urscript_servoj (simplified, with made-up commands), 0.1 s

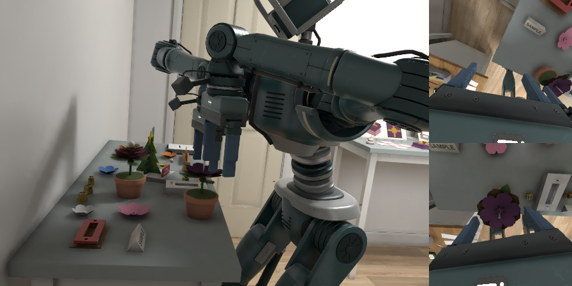R joints 102 4 -94 110 -80 83 -80, 298 64 142, 1 0 -100, 9 -100 0, 98. L joints 109 72 -93 125 -76 100 -124, 345 293 201, -1 1 -100, 4 -100 -1, 99. Torso joints 394. Base. Camera 564 918 367, -31 -93 -20, -95 30 9
right: servoj([1.7789, 0.0685, -1.6394, 1.9163, -1.3987, 1.4512, -1.3999])
right: rq_move(28)
left: servoj([1.9055, 1.2633, -1.6174, 2.1891, -1.3281, 1.7423, -2.1631])
left: rq_move(26)
set_torso([0.394])
set_base([0.000, 0.000, 0.0000])

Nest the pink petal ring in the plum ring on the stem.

right: servoj([1.8110, 0.1643, -1.6005, 1.9749, -1.3547, 1.4879, -1.4243])
left: servoj([1.8491, 1.1406, -1.6325, 2.1637, -1.3663, 1.6741, -2.0947])
left: rq_move(55)
set_base([0.000, 0.000, 0.0001])
